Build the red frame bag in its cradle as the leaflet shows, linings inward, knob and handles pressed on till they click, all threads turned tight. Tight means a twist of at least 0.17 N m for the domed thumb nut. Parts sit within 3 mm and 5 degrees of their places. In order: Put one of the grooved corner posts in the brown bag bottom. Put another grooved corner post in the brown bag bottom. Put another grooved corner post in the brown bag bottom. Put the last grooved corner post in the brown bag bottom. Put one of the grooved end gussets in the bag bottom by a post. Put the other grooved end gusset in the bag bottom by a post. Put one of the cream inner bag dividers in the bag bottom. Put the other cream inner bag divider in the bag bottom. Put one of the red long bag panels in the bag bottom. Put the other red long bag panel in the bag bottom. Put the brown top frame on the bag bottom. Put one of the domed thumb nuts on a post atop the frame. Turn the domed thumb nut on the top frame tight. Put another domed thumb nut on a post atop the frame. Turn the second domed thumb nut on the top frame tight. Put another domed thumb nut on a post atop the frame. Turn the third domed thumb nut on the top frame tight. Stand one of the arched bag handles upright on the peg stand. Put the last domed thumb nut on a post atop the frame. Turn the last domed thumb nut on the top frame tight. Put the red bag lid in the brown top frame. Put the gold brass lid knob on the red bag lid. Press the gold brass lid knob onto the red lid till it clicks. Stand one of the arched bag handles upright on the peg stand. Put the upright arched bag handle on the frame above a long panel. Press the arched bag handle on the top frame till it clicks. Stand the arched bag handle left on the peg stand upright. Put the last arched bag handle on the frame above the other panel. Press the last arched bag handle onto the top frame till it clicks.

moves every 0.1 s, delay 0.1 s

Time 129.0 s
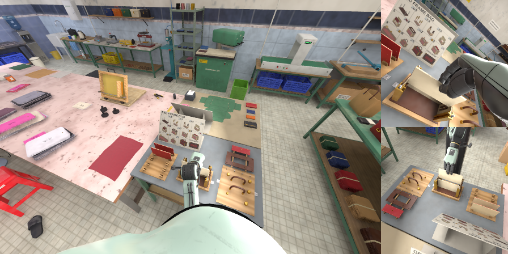C546 R507695352505599512534487593000t519546648i530565650m508565650r487551567e504670234 E523546

R500508500
R500505500
hold
hold
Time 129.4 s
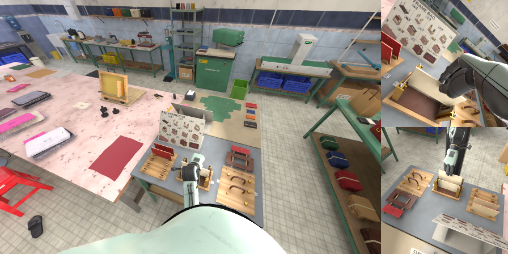C546 R507698352505599512535487593000t519546648i530565650m508565650r487551567e504670233 E523546

R500510500
R500521500
R500528500
R500529500
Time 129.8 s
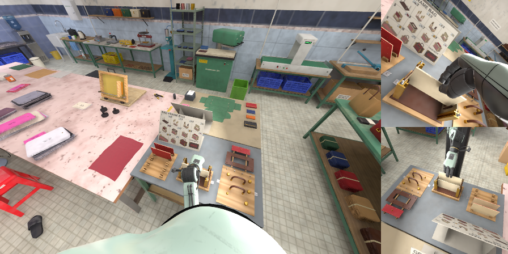C546 R507705352505599511535488593000t519546648i530565650m508565650r487551567e504670232 E523546

R500526499
R500520499
R500514500t501514495m500493496r500501500
R500509500
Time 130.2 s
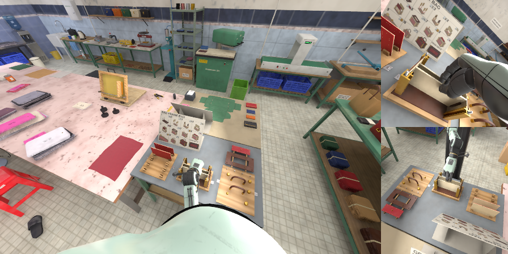C546 R507715352504599512535488593000t519546648i530565650m508565650r487551567e504670230 E523546

hold
hold
hold
R500501499t501511497i499495498m499495498
Rt500504499i500498499m500498499
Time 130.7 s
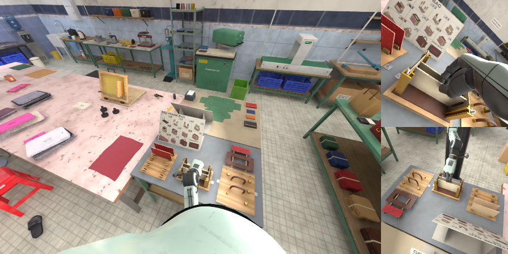C546 R507716352505599512535487593000t519546648i530565650m509565649r487552567e504670230 E523546

R500501499t500499500i500501500m500501500
R500500499
Rt500499500i500501500m500501500
R499499499i500501500m500501500
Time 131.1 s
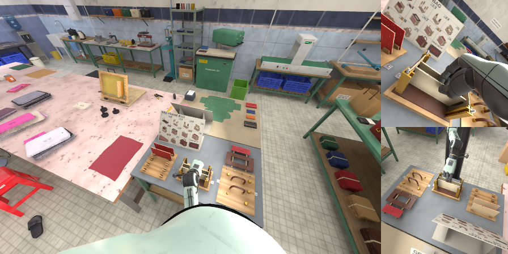C546 R507716351505599512535487593003t519544649i531566650m509566649r487552567e504670229 E523546

Rt500497500i500503500m500503500
Rt500495500i500507500m500506500r500499503
Rt500496500m500506500r500499506
Rt500498500i500503500m499506500r500499507
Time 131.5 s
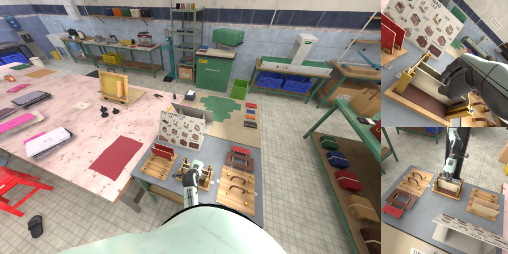C546 R507716351505599512535487593012t519540649i531572650m509571649r487551570e504669229 E523546

Rm499502500r500499507
R500499500r500499506
R500490500m500501501r500498505
R500480500m500500501
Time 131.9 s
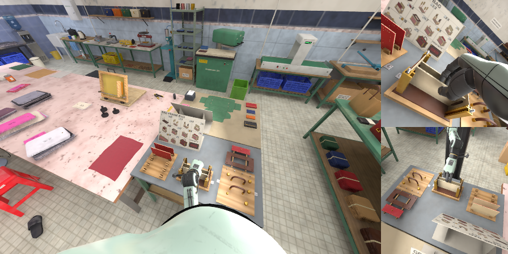C546 R507714351505599512535487593014t519540649i531572650m508573649r487549578e504669229 E523546

R500476500
R501478500m500499500
R500486500
hold
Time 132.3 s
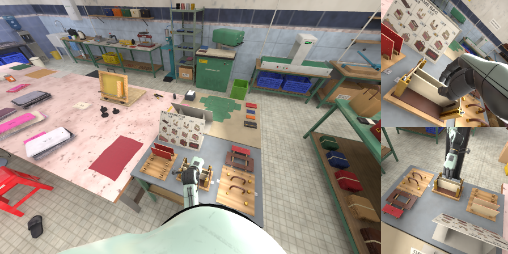C546 R507705351504599512535487593014t519540649i531572650m508573650r487548579e504670230 E523546

hold
hold
B501500500
B507500500
B519500500
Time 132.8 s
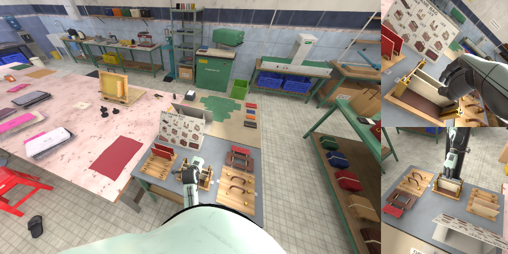C546 R507705351505599512535487593014t519540649i531572650m508573650r487548579e505670232 E523546

B532500500
B542500500
R502502504 B549500500
B552500499
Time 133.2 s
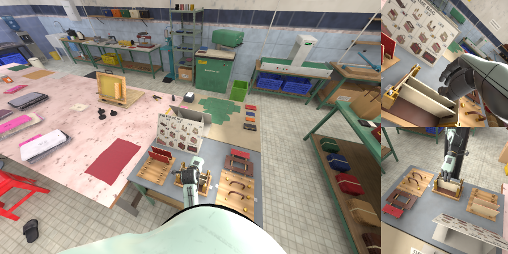C546 R507705351505599512535487593014t519540649i531572650m508573650r487548579e505670233 E523546

B550500499
B546500500
B538500500
B527500500
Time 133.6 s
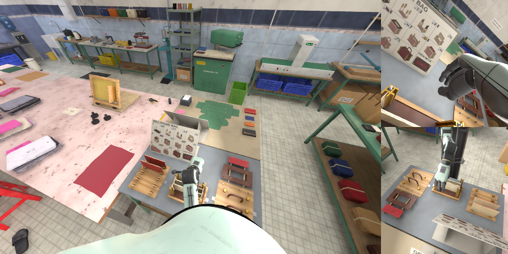C546 R506705351504599512535488593014t519540649i531572650m508573650r487548579e505670232 E523546

B514500500
hold
hold
hold
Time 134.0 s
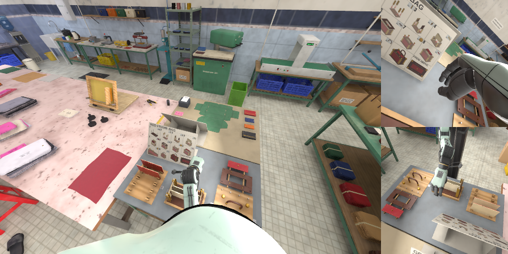C546 R507705351504599512535488593014t519540649i531572650m508573650r487548579e504670230 E523546

hold
hold
hold
hold
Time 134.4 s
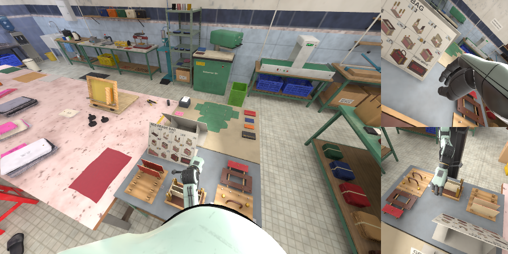C546 R506705351504599512535488593014t519540649i531572650m508573650r487548579e504670230 E523546

R499499499500499500500
R494499500500494499500t500496500i500504500m500503500
R488500502499488498500m500504500
R481500502499480497500
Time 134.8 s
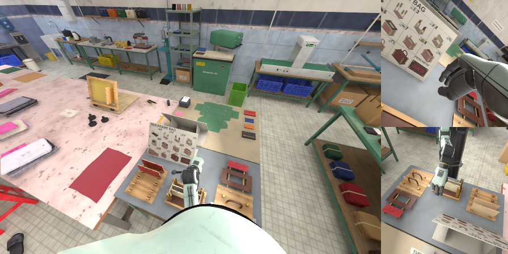C546 R505705351505599512528487595017t519538649i531574650m508574650r487548579e504670231 E523546

R476499502499474496500
R473499501500472496500
R472499501500471496500
R472499501501470496500
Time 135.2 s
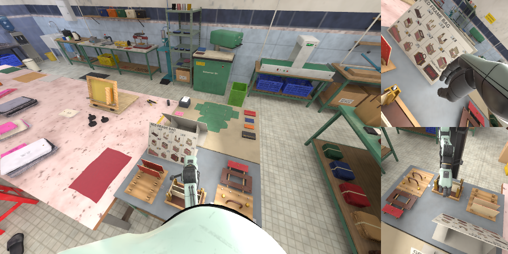C546 R494705352507599513489488599021t519536649i531576650m508577650r487548579e504670232 E523546

R472499502501470496500
R472499502502470496500
R472499501502470497500
R472499500502470497500
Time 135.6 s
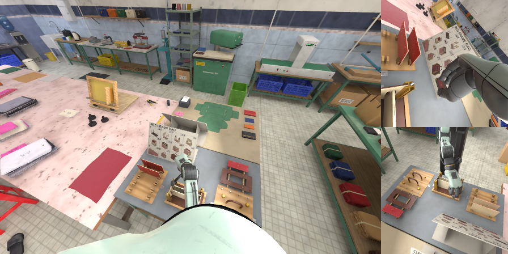C546 R482704353508598519446489583021t519536649i531576650m508577650r487548579e504670237 E523546

R472499501503469497500
R472499502503469498500
R473500502503470498500
R473500501504470498500
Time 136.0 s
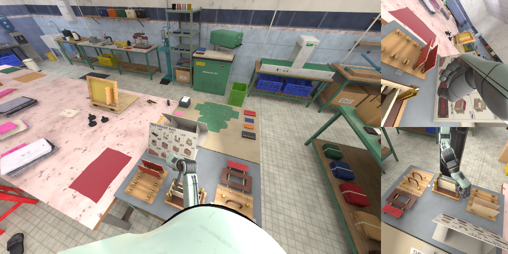C546 R469704354503597526414489550021t519536649i531576650m508577650r487548579e503670246 E523546

R472499500504470499500
R473499501504470500500
R473499502504470500500
R473499502504469500500
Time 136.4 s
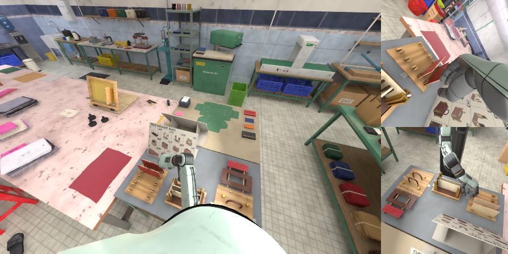C546 R457704355492595531401490506021t519536649i531576650m508577650r487548579e501669258 E523546

R473499502504469501500
R474499502504470502500
R474500502504470502500
R474500503504470502500
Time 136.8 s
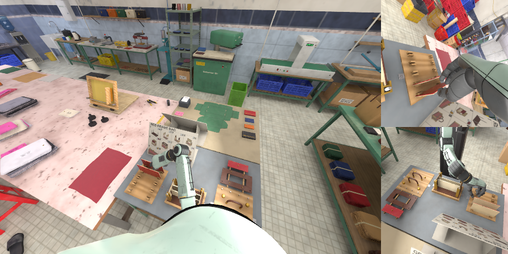C546 R444703356476592531409490460022t519536649i531576650m508577650r487548579e498665273 E523546

R474499503504470503500
R474499503503470503500
R474499504503471503500
R475502504503473504500
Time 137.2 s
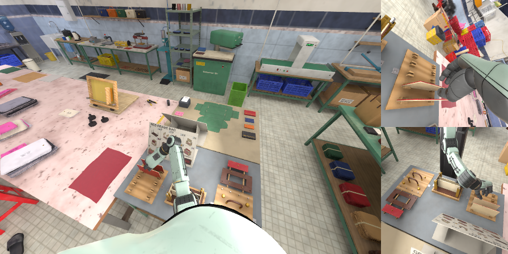C546 R432703357460589522437491423022t519536649i531576650m508577650r487548579e491657290 E523546

R477505503502475504500
R483512502501480503500
R489520502501487501500
R495521501501494500500
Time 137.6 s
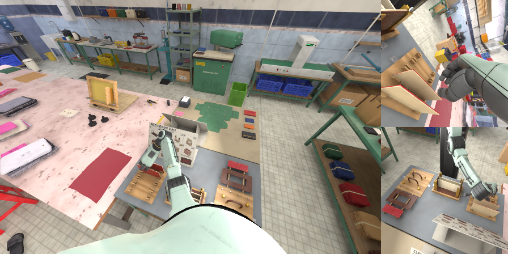C546 R423707357450586509468491406022t519536649i531576650m508577650r487548579e483647303 E523546

R499515500
R501508499
hold
R500501500
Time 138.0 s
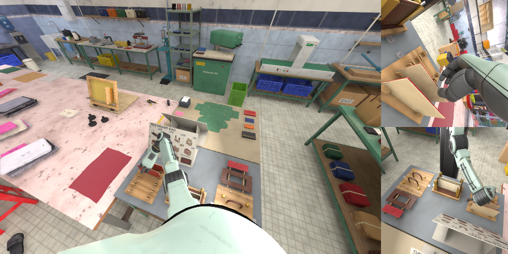C546 R422713358450586508471491405022t519536649i531576650m508577650r487548579e482646305 E523546

hold
hold
hold
hold
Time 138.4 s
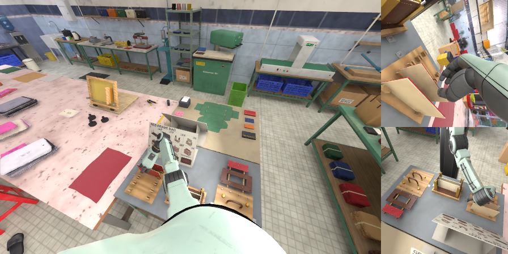C546 R422713358450586508470491405022t519536649i531576650m508577650r487548579e482646304 E523546

R501504502499500500500t500503500i500497500m500497500
R501510504499500501500t500506500i500494500m500495500
R501515503m500495500
R501517501t500505500i500494500m500495500
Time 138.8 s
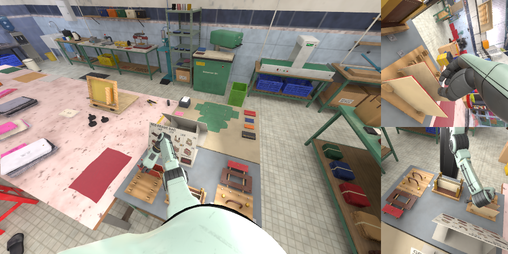C546 R422717358449586507471490405012t519540649i531571650m508572650r487548579e482643308 E523546

R500510500t500504500i500494500m500495500
R500503499t500504500i500494500m500495500
Rt500504500i500493500m500495500
Rt500502500i500497500m500495500
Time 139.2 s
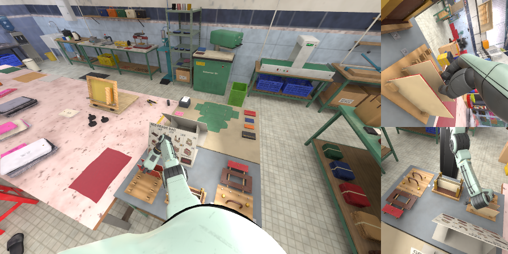C546 R422720359449586507470490405003t519544649i531566651m508567650r487548579e481642309 E523546

Rt500503499i499497498m500499499
Rt501509497i499495497m500498498r500500498
R500500500t502515495i498493497m500496497r500500496
R500495500t502516494i498491497m500494497e499493502
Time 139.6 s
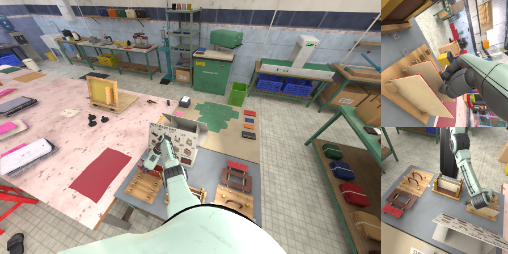C546 R422720358449586507470490405001t520545649i531565650m508566649r487548578e481642308 E523546

R500487500r500500496e499485502
R500481500t501514495r500500497e499481501
R501483500r500500497e500483500
R501489500m499494497r500501497e500489501
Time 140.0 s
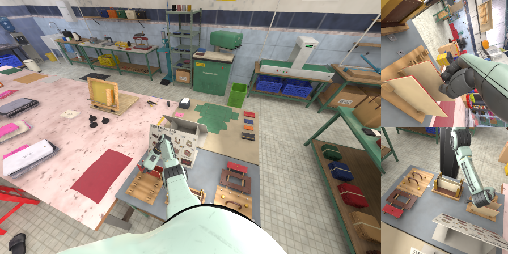C546 R422720359449586507470490405000t519546648i531564650m508566649r487548573e481642309 E523546

Re499496501
Rr500501497
hold
Rr500501497
